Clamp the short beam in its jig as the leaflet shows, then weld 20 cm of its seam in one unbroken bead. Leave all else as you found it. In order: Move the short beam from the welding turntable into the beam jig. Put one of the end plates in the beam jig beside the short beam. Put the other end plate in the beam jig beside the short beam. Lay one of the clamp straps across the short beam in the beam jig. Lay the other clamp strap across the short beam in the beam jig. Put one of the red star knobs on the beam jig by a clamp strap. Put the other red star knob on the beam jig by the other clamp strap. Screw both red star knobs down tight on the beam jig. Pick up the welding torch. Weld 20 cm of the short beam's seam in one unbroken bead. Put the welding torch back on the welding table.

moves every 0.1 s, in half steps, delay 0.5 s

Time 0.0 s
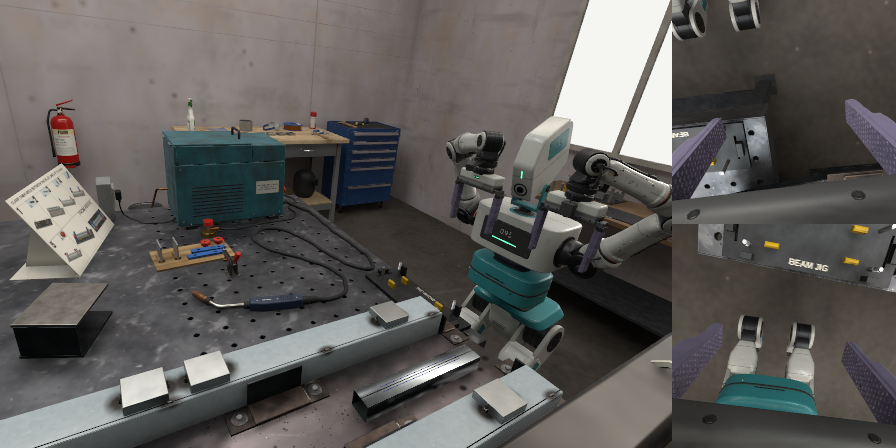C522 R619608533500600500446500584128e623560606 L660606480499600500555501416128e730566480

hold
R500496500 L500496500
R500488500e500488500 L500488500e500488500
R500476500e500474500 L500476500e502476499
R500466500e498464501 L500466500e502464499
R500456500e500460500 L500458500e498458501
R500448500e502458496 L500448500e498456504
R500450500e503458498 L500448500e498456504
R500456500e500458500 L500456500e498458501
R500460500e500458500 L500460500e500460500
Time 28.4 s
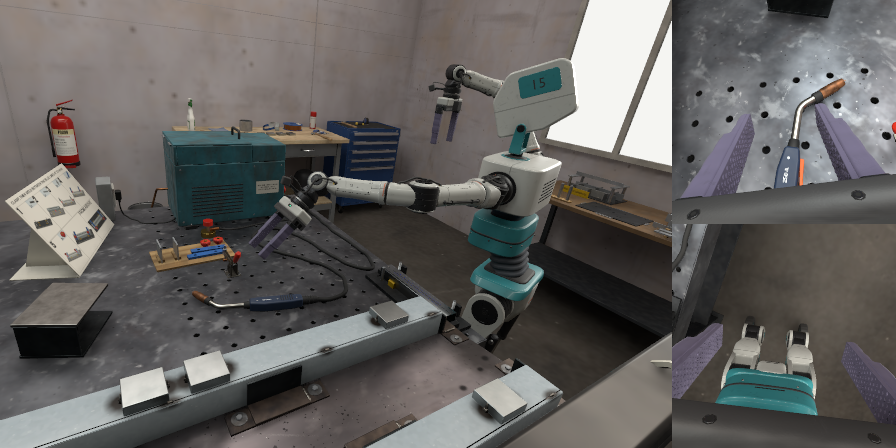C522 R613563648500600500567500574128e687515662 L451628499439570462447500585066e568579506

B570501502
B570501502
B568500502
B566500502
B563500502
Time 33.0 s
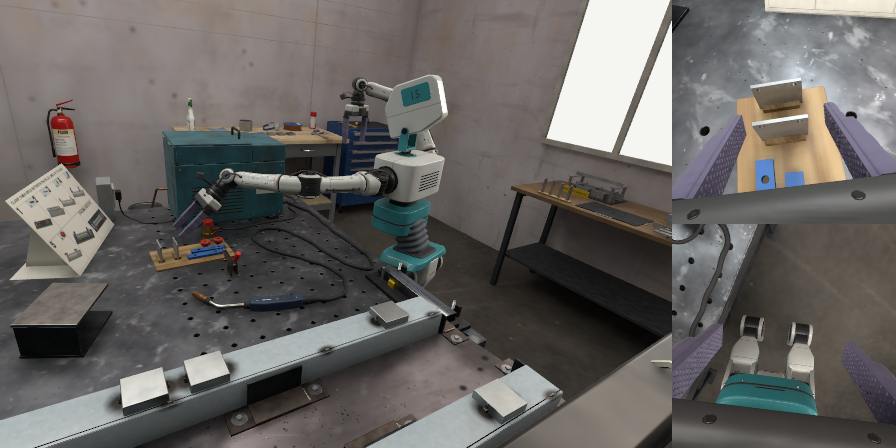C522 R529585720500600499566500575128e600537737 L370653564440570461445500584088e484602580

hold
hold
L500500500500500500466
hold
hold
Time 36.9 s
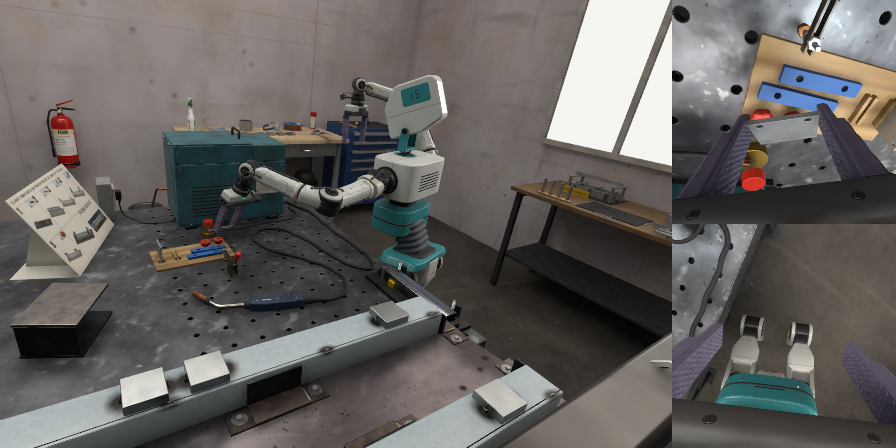C522 R529585720500600499566500575128e600538737 L408653582463592510456492411070e504609559

L541492529536448479500e520520491
L539492530537448476500e524520490
L539492530536448474500
L539490530535450472500
L540490528534450471500
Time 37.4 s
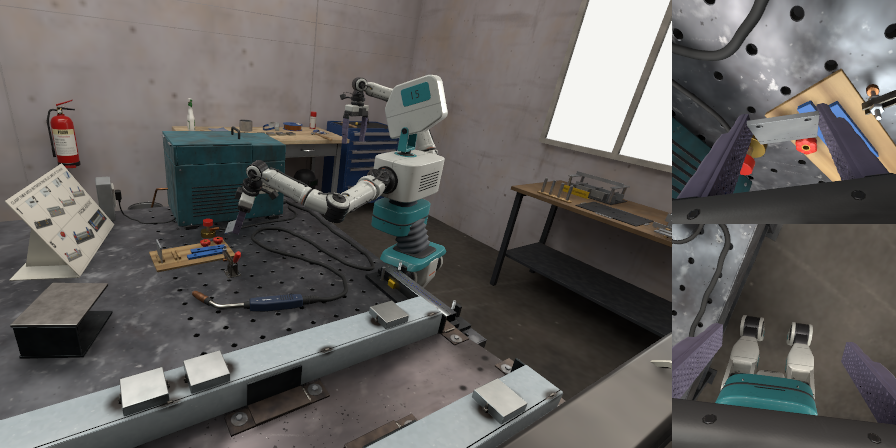C522 R529585720500600499566500575128e600537737 L419652590469592526507529405070e510612555

L540490528535450468500
L538488529534452466500
L539486530534452464500e522516494
L540486532535450461500e526520494
L539488530533452462500e531520493
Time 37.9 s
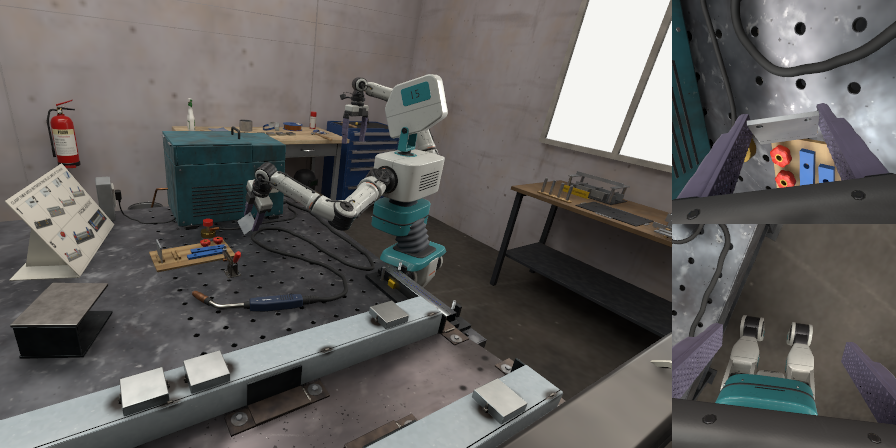C522 R529585720500600499566500575128e600537737 L430650598473587542558549435070e517617552

L536486530533454462500e529516494
L532486527529460462500e525510495
L528490520525468467500e521510497
L520492514517476478500
L512494509511486487500
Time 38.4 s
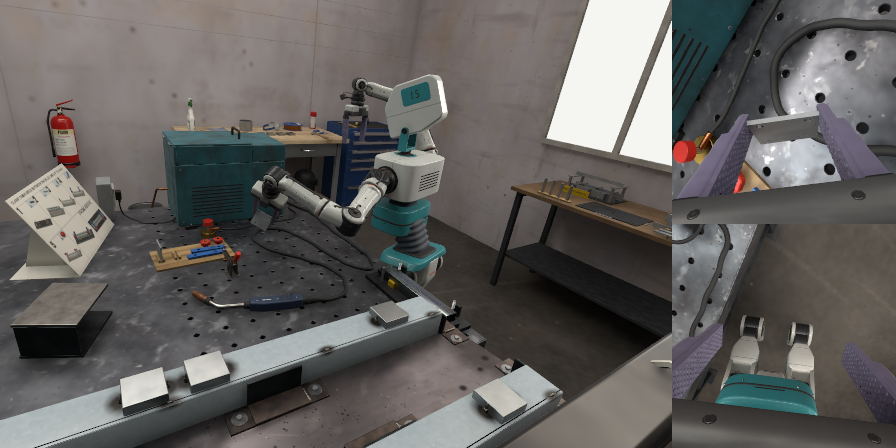C522 R529585720500600499566500575128e600537737 L442646607478578558594532492070e526622549

L506498506505494492500
L501500502
hold
hold
B498500500
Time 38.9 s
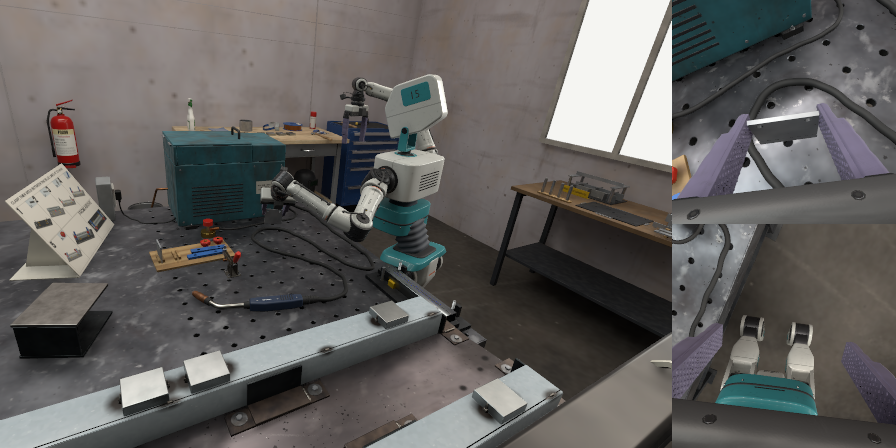C522 R529585720500600500566500575128e600537737 L450644613479570568596503526070e531624548

B494500501
B488500503
B481500505
B474500506
B467500507
B462500508
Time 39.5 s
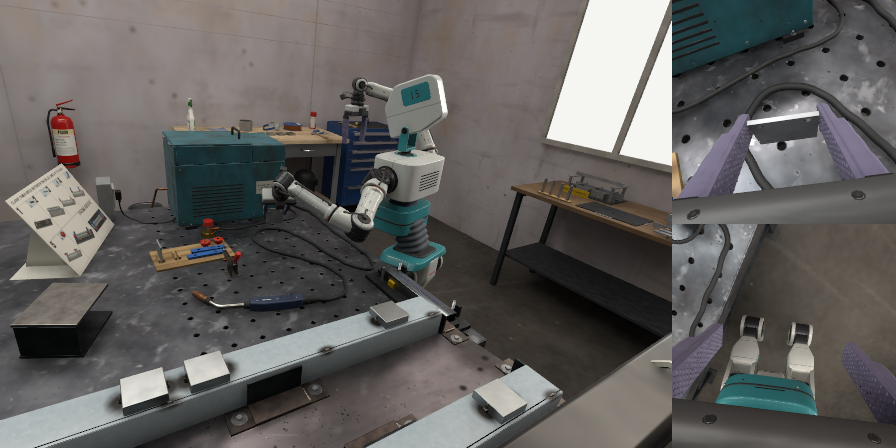C522 R529585720500600499566500575128e600537736 L450644613480570569596500528070e532624548

B457499509
B452499510
B447500511
B443500512
B439499513
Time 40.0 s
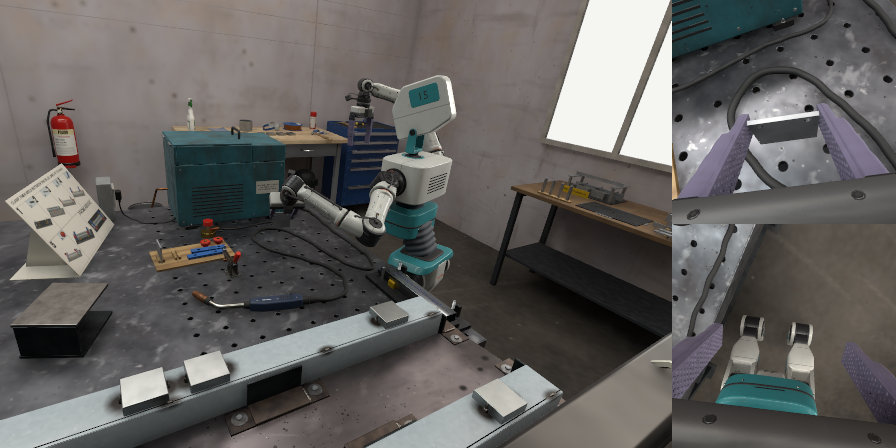C522 R537585711500600499564500577128e607537729 L460644603479570568596500529070e542624539

B436499514
B433499515
B431499515
B429499515
B429499516
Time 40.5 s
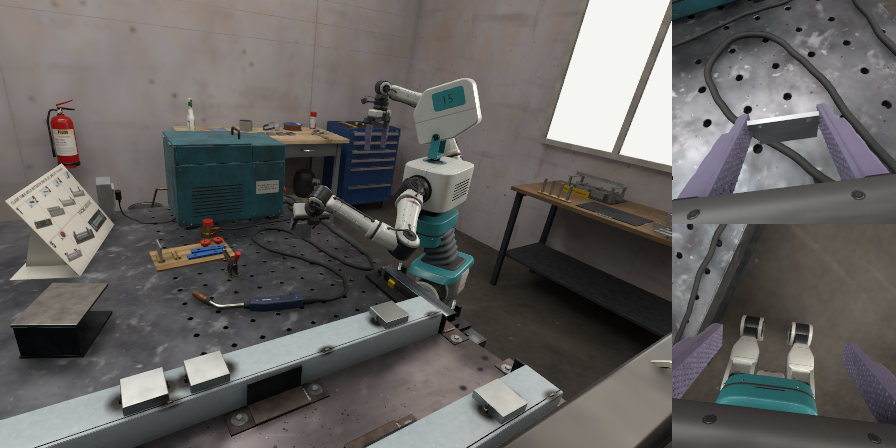C522 R558585688500600499561500579128e630537708 L486644577476570567594500534070e575624515

B429499516
B429499516
B429499515
B431499515
B433499514
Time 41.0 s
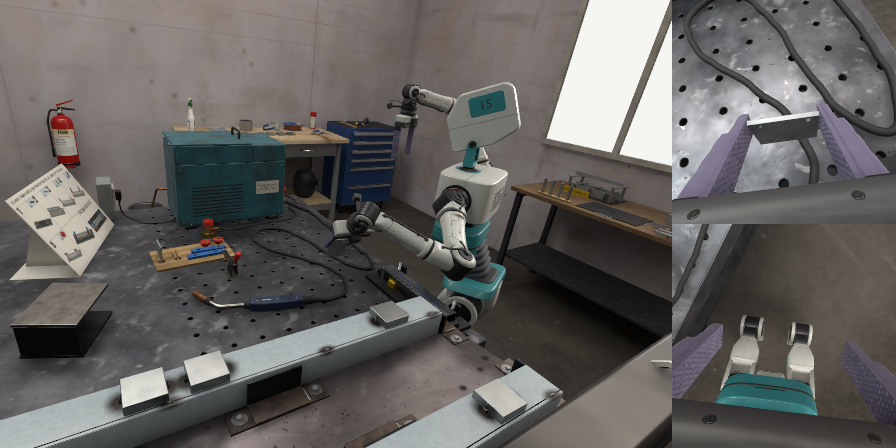C522 R586585662500600499556500583128e657537685 L521644546472570566592500539070e613624490

B436499514
B439499513
B443499512
B448500512
B452500511
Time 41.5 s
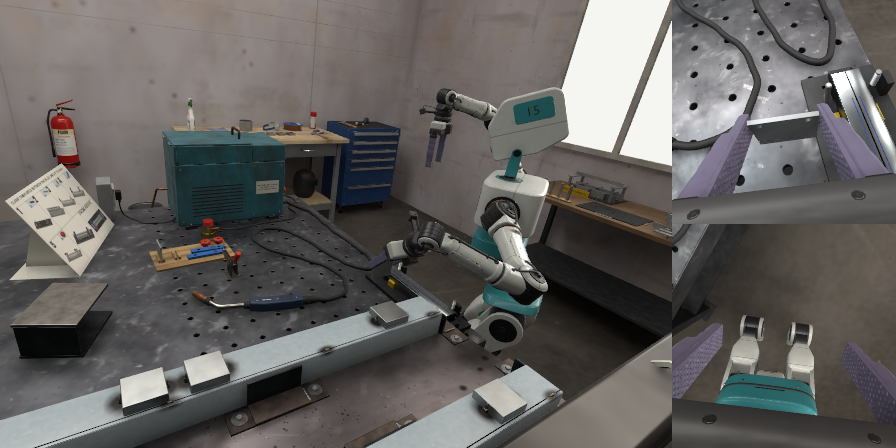C522 R616585637500600500551500586128e685537664 L558643517468570564589500545070e653624466

B457500509
B463499508
B469499507
B475500506
B481500504
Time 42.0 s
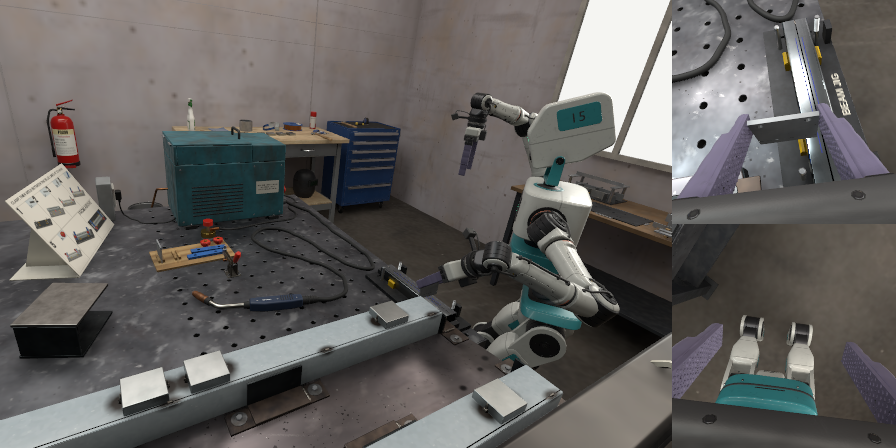C522 R642585617500600500547500588128e709537649 L589643495465570563587500549070e686624449

B487500502
hold
hold
hold
hold
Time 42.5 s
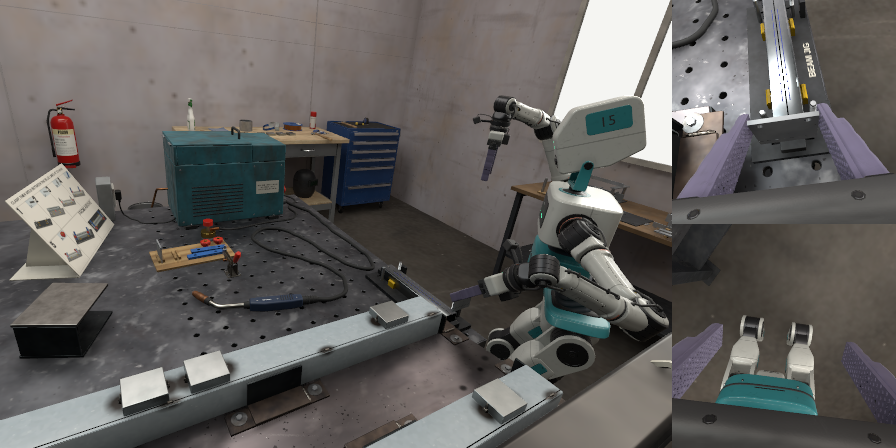C522 R657585607500600500544500590128e721537641 L608643484463570562586500551070e703624441

L502498499
hold
hold
L492502510
L483506519
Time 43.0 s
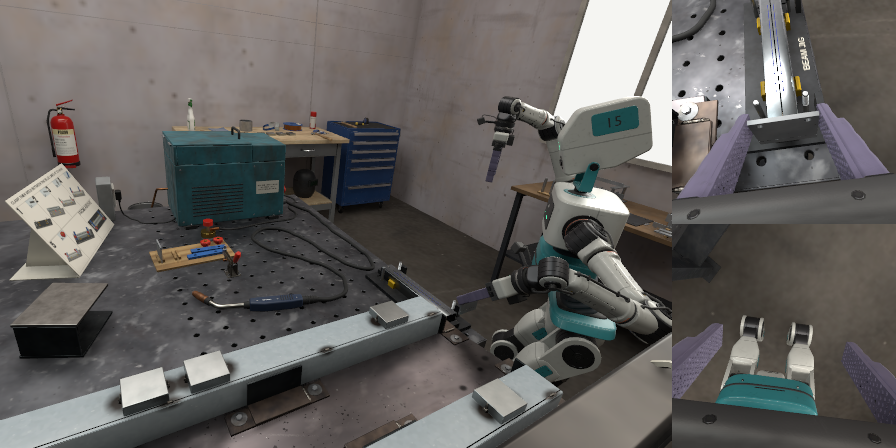C522 R658585606500600500544500590128e722537641 L609644483463570561586500551070e704624441

L474512531
L470518536
L479528524
L490534511
L498534504e506514503
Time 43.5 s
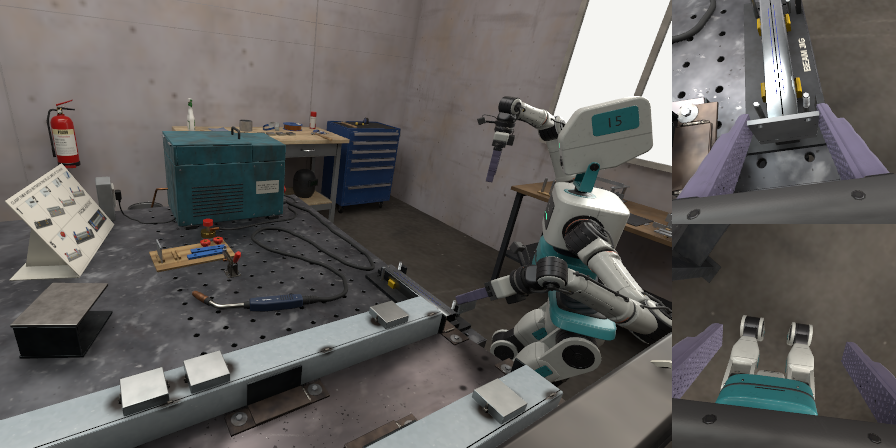C522 R658585606500600500544500590128e722537641 L608644484463570562586500551070e704624441

L500530500e506514503
L500526500
L499524503
L499526503
L500526500
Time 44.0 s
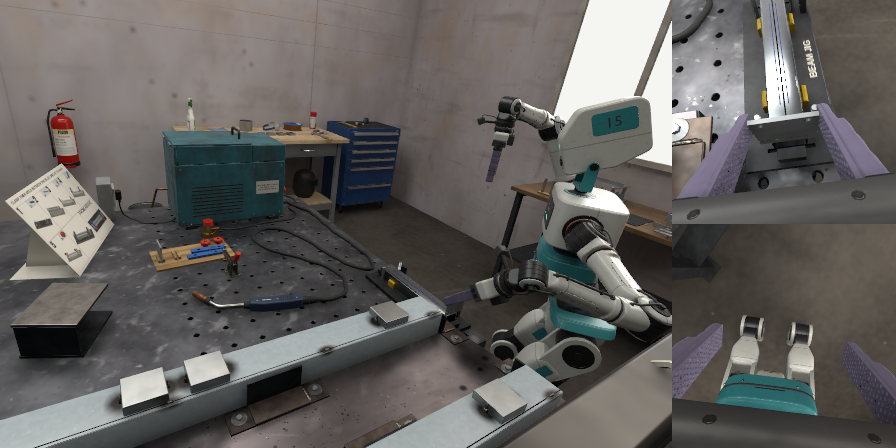C522 R658585606500600500544500590128e722537641 L603652490463570562586500551070e701623441

L500520500
L500512500
hold
hold
hold
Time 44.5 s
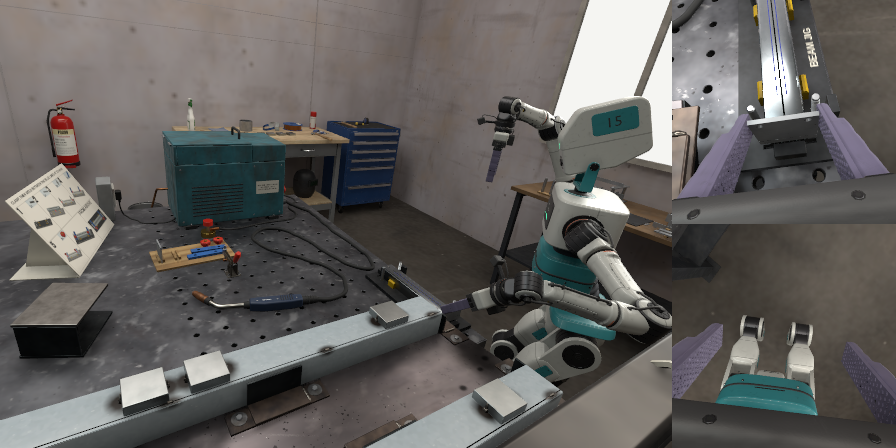C522 R658585606500600499544500590128e722537641 L603659491463570561586500551070e702624441

L500502500
L500506500
L500508500
L502510499
L502512499
L500512500
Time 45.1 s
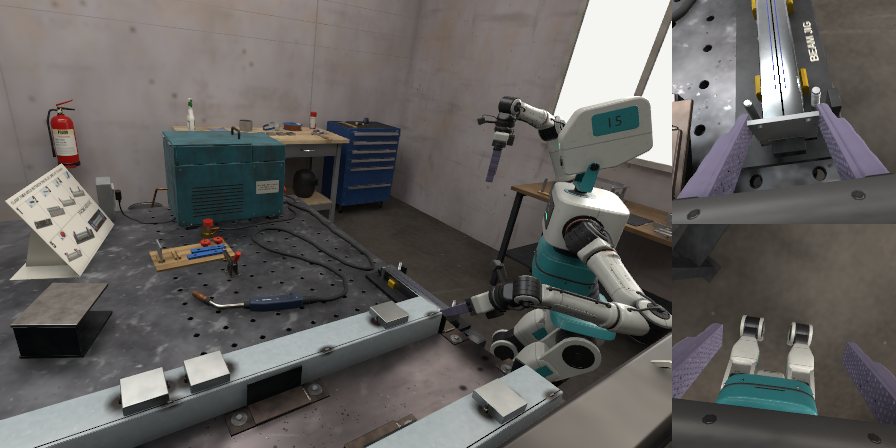C522 R658585606500600499544500590128e722537641 L603661490463570561586500551070e702624441

L499510498
L500506500
L500504500
hold
hold
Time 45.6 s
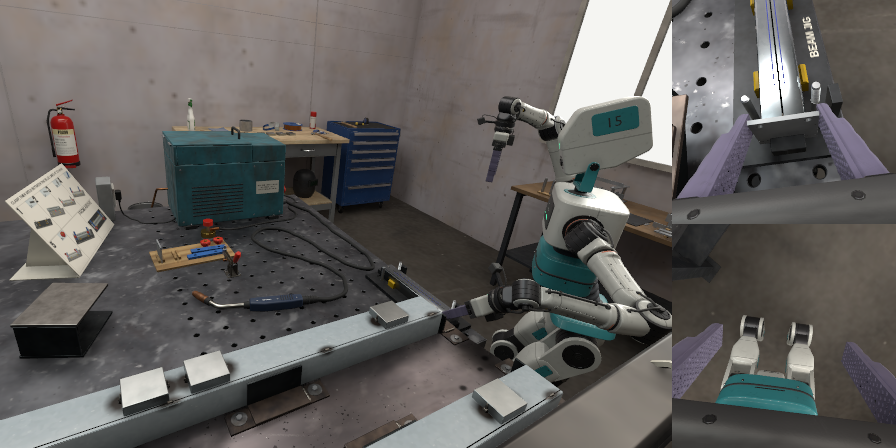C522 R658585606500600499544500590128e722537641 L603665490463570562586500551070e703625441

L500502500500500500510
hold
hold
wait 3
L500502500
hold
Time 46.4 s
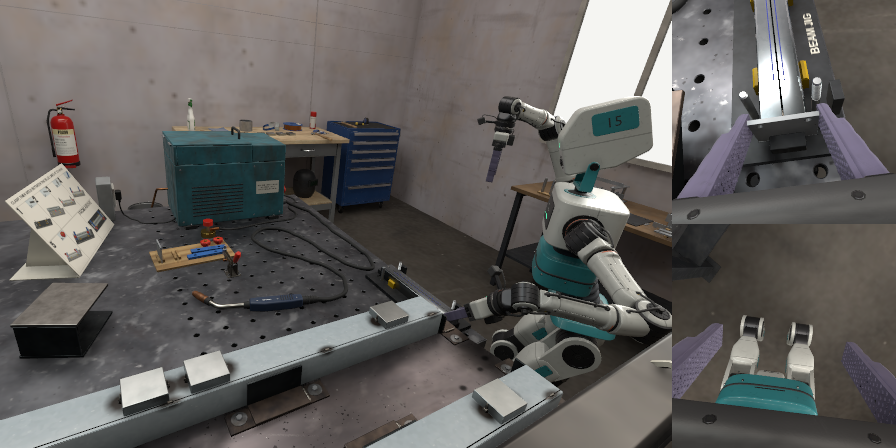C522 R658585606500600499544500590128e722537641 L603666490463569562586500552070e703625441

hold
L500496500
L500490500
L500478500
L500468500e496502500
L500464500
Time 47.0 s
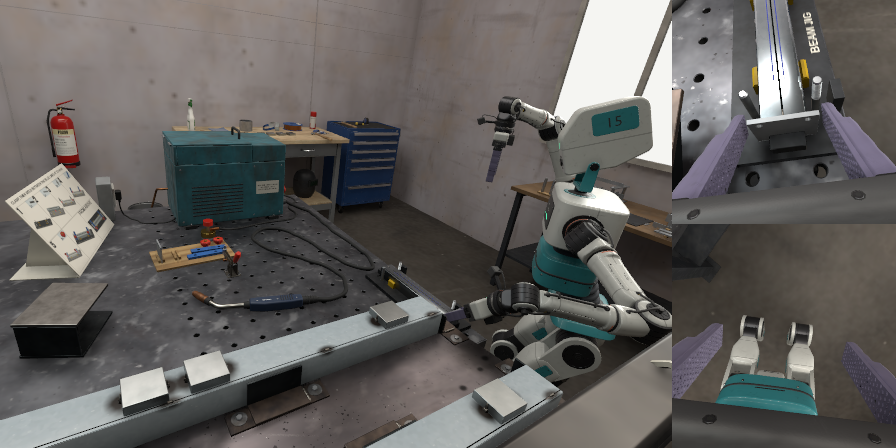C522 R658585606500600499544500590128e722537641 L603666490463569562586500552080e703625441

L500462500
L501470502
L500480500
L500490500
hold
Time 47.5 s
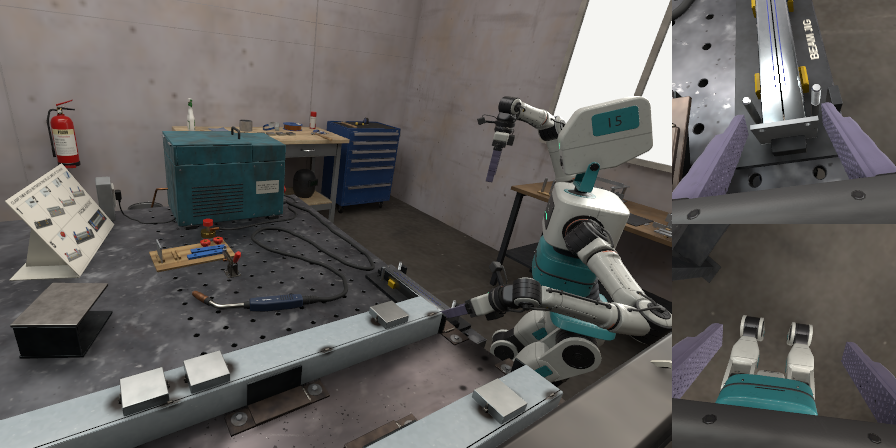C522 R658585606500600499544500590128e722537641 L603662490463570562586500551080e702625441

hold
B500500495
B500500482
B500500465
L498500504 B500500451
